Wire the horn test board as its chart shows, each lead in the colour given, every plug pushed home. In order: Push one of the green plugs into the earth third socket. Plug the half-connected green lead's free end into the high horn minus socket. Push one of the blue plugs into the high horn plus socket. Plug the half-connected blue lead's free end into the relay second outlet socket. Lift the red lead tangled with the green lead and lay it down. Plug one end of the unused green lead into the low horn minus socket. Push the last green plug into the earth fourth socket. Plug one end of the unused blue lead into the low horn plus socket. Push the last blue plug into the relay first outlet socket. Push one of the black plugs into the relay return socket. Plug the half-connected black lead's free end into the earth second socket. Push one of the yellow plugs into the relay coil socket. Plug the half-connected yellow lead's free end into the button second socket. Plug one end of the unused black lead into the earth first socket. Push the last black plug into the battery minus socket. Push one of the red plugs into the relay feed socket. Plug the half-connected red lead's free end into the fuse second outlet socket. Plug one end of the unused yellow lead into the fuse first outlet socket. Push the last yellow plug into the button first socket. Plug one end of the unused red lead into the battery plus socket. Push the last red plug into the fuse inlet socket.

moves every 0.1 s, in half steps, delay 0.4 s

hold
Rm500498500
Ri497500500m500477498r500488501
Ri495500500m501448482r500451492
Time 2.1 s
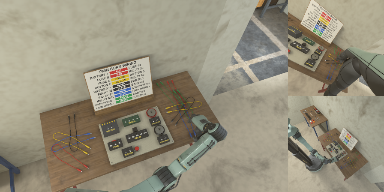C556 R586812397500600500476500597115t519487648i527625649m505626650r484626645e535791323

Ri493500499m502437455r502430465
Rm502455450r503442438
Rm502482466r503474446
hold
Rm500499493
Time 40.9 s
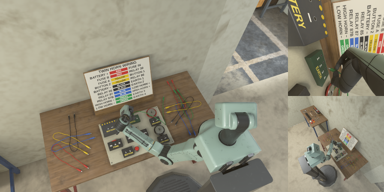C556 R495875459561572532453501588000t522542629i525564632m508554575r486552567e550846372

R506506503503500501500
R511512508504500500500
R511512508
R505510506
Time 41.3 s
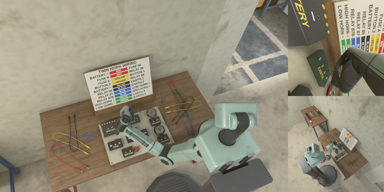C556 R495876459561573532453501588000t522542629i525564631m508554575r486552567e550847372

R503508505
R503506505
R502504504
R501504502
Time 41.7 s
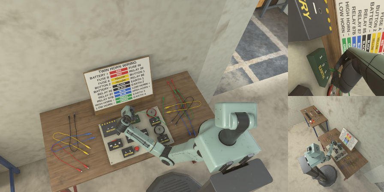C556 R497878460561572533453499588000t522542629i525564631m508554575r486552567e551847372

hold
Rt501505498i501494497
R496502497504500495500t501506497i501493496
R493500495506500490500t501507497
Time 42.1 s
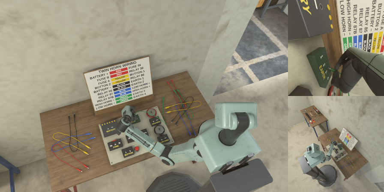C556 R497879461561572533453499588000t522541629i525564631m508554575r486552567e552847372

R489500492507500487500t501508497i502492495
R489500492506500486500t501509496i502491494
R490502494506500486500t502510496i502490494
R490504494509500486500
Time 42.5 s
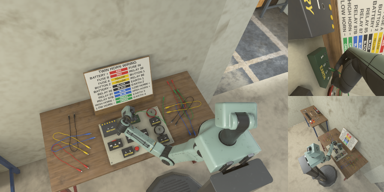C556 R497879461563569535453499588000t522542629i525564631m508554575r486552567e551847372

R489504492509500486500
R489504492507500487500
R493504495503500492500
R496504497
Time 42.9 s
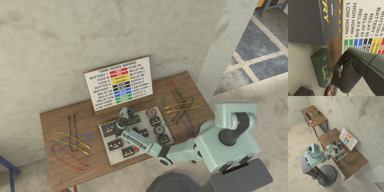C556 R495878460570560539453499588000t521542629i525564631m508554575r486552567e547846372

hold
hold
Rt503515492i504484489m500500501r500499501
R499502498t504522487i505478483
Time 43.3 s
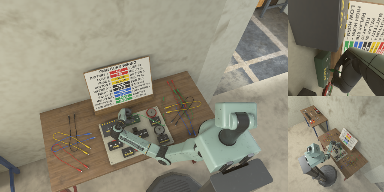C556 R494878459574554540453499588000t521542629i525565632m508554575r486552567e545845372

R500502496t504523487i505477483
Rt505524486i506476482
R502502495501500497500r500501499
R501504497503500494500
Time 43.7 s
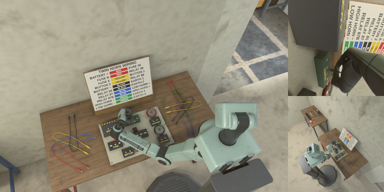C556 R494878459573554540453499588000t521542629i525565632m508554576r486551568e545845372

R500504500504500491500
R500506504503500492500
R502506504
R503506501
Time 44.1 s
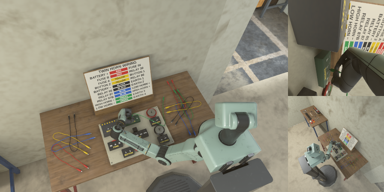C556 R494878459575552541453498588000t521543629i525565632m508554576r486552567e545845371

R504504498497500504500
R503506496497500506500
R501506497497500506500
R500508500496500505500
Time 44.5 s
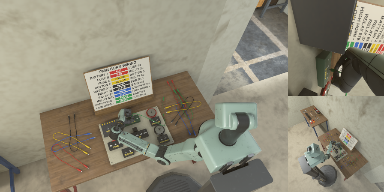C556 R494878459576549542453499588000t521543629i525565632m508554576r486552567e544844372

R500508500496500505500
R499510498
R498510496
R498508496499500498500
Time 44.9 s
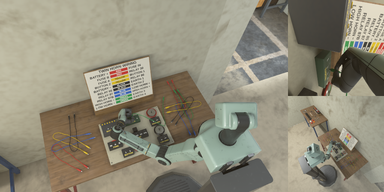C556 R494879459574553541453498588000t521543629i525565632m508554576r486552567e545845372

hold
hold
R500512496
R502516495
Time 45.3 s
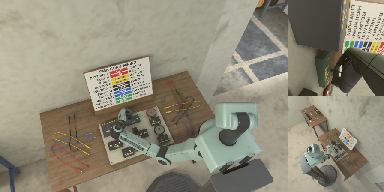C556 R494879459573555540453498588000t521543629i525565632m508554576r486552567e545845372

R503520496
R502522499
R499520498
R499522498
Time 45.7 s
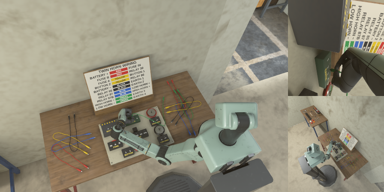C556 R494879459574554540453498588000t521543629i525565632m508554576r486552567e545845372

R501522497
R500522496
hold
R501520497
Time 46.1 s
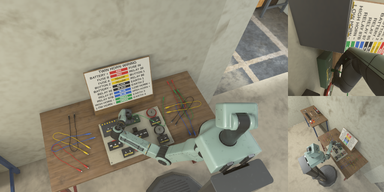C556 R494880459573554541453498588000t520543629i525565632m508554576r486552567e545845372

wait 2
R501510497
R502500499
R500498500
R502496499
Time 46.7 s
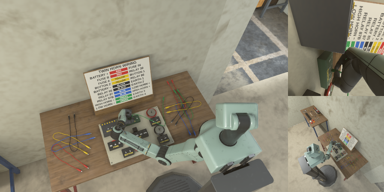C556 R494881459573555541453498588000t519543628i525565633m508554576r486552567e545845372

hold
hold
hold
R499502498t502512494i503487492
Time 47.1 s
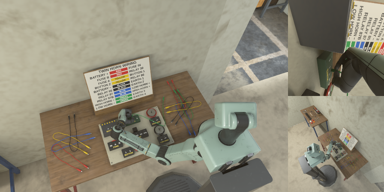C556 R494880459574554540453499588000t520543629i525565633m508554576r486552567e545845371

R499504498t501500500i500499500
Rt500499500i500501500
hold
Rt500499500i500501500
Rt500498500i500501500
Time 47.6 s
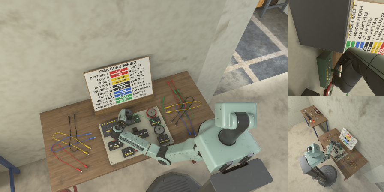C556 R494880459574554540453499588000t520543629i525565633m508554576r486552567e545845372

R499498498t500494500i499505499m500500501r500500501
R496492497t501491500i499511498m500499506r500498505
R488478495498500505500t502494500i499510498m500500507r500499506
R482464491495500512500t501498500i499505499m500500507r500499506
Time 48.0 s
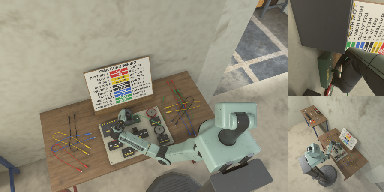C556 R494881459574554540453499588000t520542629i524567633m508554576r486552567e545845371

R479452490490500519500t501502500m500500507r500499506
R481446490489500522500i500499500r500498505
R485454492490500519500m500499504r500498504
R491470496493500513500t500501500
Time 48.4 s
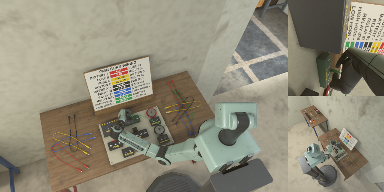C556 R492878458572557540453499588012t522534629i523577631m508553583r486551573e544845371

R497484499497500506500
Rr500500501
R500500500
hold
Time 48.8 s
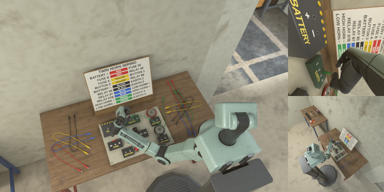C556 R488868455563570535453499588010t522536629i523577631m508552589r486548579e544844372

hold
hold
R503492505499506503500
R504480512497512506500
R507462521495522512500
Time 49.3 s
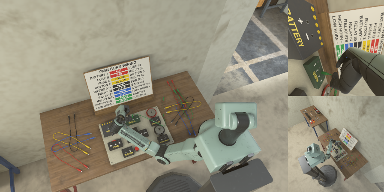C556 R488867455562571534453499588009t522537629i523577631m508552590r486548580e544844373

R510446528492530515500
R517434536492538520500
R522430543495544525500
R533440551498546526500
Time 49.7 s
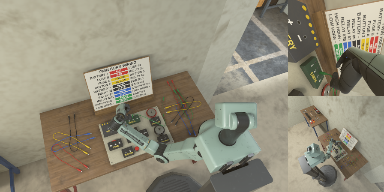C556 R489862458561575527461499592009t522537629i523577631m508552590r486548580e541842376

R545454556497546524500
R561474561499544525500
R573488566503544523500
R578496568505542522500
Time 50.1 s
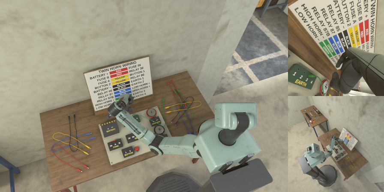C556 R493849466552586506492498600009t522537629i523577631m508552590r486548580e534834388

R580498567507542523500
R583500561509542522500
R587500554511544521500
R590500548514544522500
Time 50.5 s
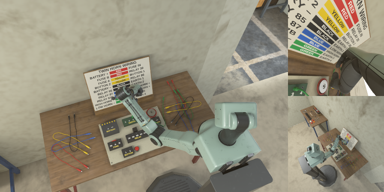C556 R507846479534594492525499597009t522537629i523577631m508552590r486548580e537830399

R592502542516544521500
R585512535516544519500
R575522527520546517500
R558540517522546516500
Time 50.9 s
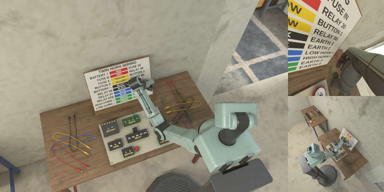C556 R525846492514599491556500583009t522537629i523577631m508552590r486548580e546830407

R543552509523548513500
R533562503524548512500
R527568500526548511500
R527570500525548509500
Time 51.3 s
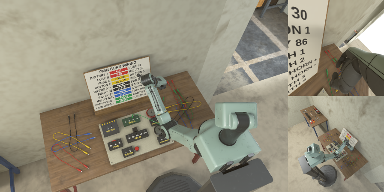C556 R541851499498600503581500559009t522537629i523577631m508552590r486548580e555833407

R527568500526548507500
R525568501526546502500
R522568500525544501500
R520564499522538500500
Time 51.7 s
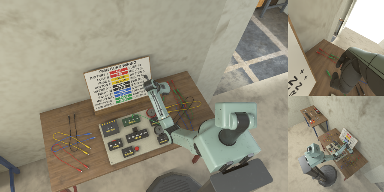C556 R547865500494597523597500525009t522537629i523577631m508552590r486548580e559838402

R516556501518530500500
R510544502512520498500
R504534500506510499500
R502522499
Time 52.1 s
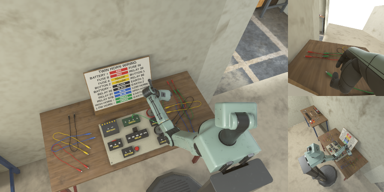C556 R553880501503591541600500493009t522537629i523577631m508552590r486548580e559839399

R500512500500502500500
R500506500
hold
hold
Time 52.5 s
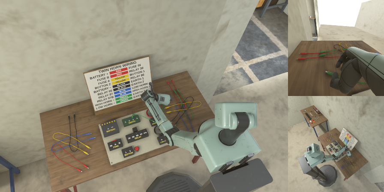C556 R555888501508588546599500483009t522537629i523577631m508552590r486548580e559839400

hold
R499504503500502500500
R501510506500504500500
R501516511500506500500
R500522513500508500500
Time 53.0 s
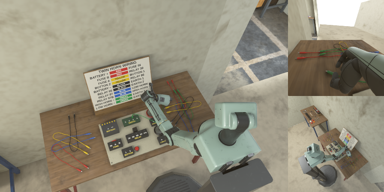C556 R555889501508588546598500482009t522537629i523577631m508552590r486548580e559839400

R498522510
R500520504
R501514502
R501510502
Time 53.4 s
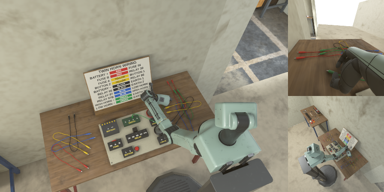C556 R555892503511588546598500478009t522537629i523577631m508552590r486548580e557836404

R500506500
hold
Ri500499500
hold
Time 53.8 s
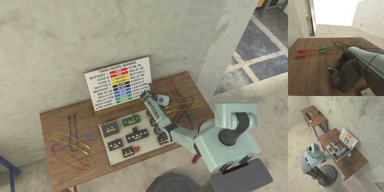C556 R555895504511588546597500477008t522537628i523577631m508552590r486548580e556835406

Rt500500501i500498500
Rt500503501i501495500
hold
Rt500503500i501495500
Ri500495500
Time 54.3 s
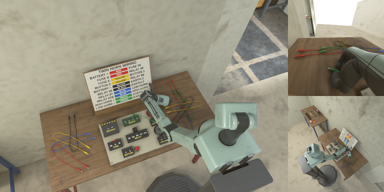C556 R555895504511588546597500478008t522537628i524576630m508552590r486548580e556835405

Rt499502500i500495500
Rt499503500i500495500
Rt499503500i500495500
Rt499500500i500500499
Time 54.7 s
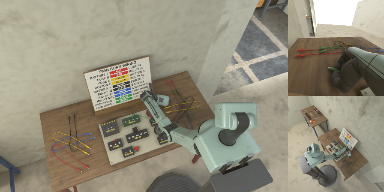C556 R554895504510588546597500478001t523540628i525569631m508552590r486548580e556835405

Rt500502499i501498498m500500499r500500498
Rt500504498i501496497m500499496r500500496
hold
Rt500505498i501495498m500500496r500500496
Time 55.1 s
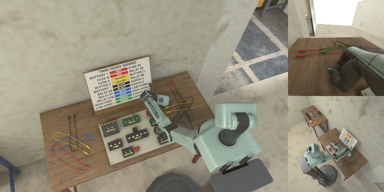C556 R555895504511588546597500477000t523541628i525566631m508552590r486548580e556835406

R502502499m500500496r500500497
Rm500500496r500500497
R502500499m500500496r500501497
R502498499i500495498m500500496r500501497
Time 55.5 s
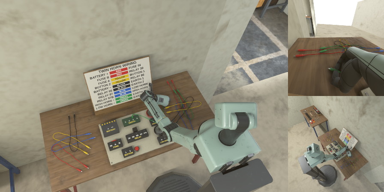C556 R555895504511588546597500478000t523542628i525565630m508551585r486548575e556835406

R500492500t500505499i500496498m500500496r500501497
R500484500t500503499i500497499m500501497r500501497
R500478500i500498499m500502499r500502499
R500474500t500502499m500501501r500501501
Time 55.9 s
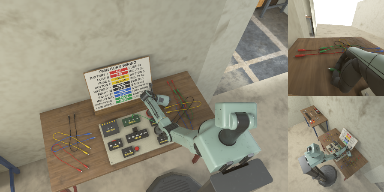C556 R555895504511588546597500478000t523542628i525565630m508552580r486549571e557835405

R500470500m500500503r500500502
R500470500
R500476500
R500484500500502500500
